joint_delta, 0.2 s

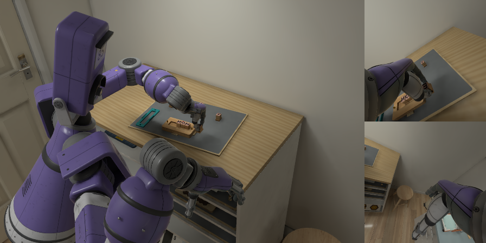R joints -49 76 128 114 102 -103 13, 292 -451 328, 0 0 -100, 100 0 0, 96, tips 15 -12 123, 21 106 124, 4 106 125, -13 107 122. L joints 115 31 -91 109 53 -102 109, 530 99 88, 1 0 -100, -83 -56 -1, 6, tips 15 -31 124, 16 -60 125, 7 -44 63, -10 -43 55. Torso joints 431. Base. Camera 52 -919 961, 30 74 -60, 90 -42 -7

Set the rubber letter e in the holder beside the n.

R500500500501500500500500 L510599488578503518486494t502483494i502516494m500500500r500501501
